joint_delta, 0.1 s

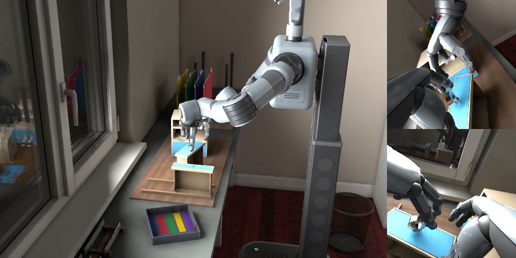R joints 24 39 -71 125 -6 -81 108, 434 6 161, 10 33 -94, 96 -28 0, 70, tips 17 3 124, 27 90 125, 6 90 125, -13 40 66. L joints 40 73 -65 127 77 -35 -17, 446 99 168, 2 -7 -100, -26 96 -8, 96, tips 16 10 123, 29 -102 125, 6 -104 124, -13 -41 66. Torso joints 722. Base. Camera 99 1905 967, 17 -91 -37, -98 -18 1

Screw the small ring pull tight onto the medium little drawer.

R494483488472481510511500t500500500i500500500m500500500r500501499 Lt500499500i500499500m500500500r500500500 B500500500
